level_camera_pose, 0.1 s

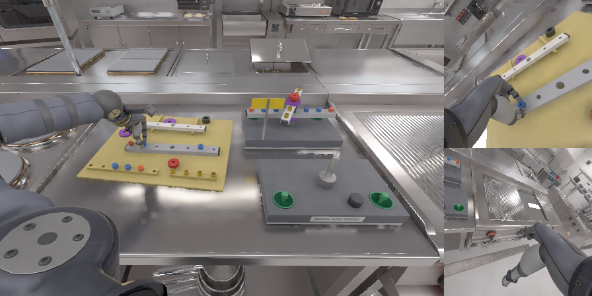R 516 151 3, 0 100 0, 66 0 75, 96, tips 15 -12 123, 21 106 124, 4 106 125, -13 107 122, -28 104 102. L -273 457 591, 0 100 -1, -2 -1 -100, 9, tips 14 -29 124, 16 -59 126, 6 -45 63, -10 -43 56, -22 -41 51. Base. Head 41 39. Camera 502, 0 64 77, 100 0 0
R629538251500600500566500575096t500500500i500500500m500500500r500500500l500500500 L432614398500600499498499400009t500500500i500500500m500500500r500500500l500500500 B500500500 E500500

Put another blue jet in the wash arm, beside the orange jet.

L431610396500600499498499400020t500507500i499488499m500501504r500501503l500501502
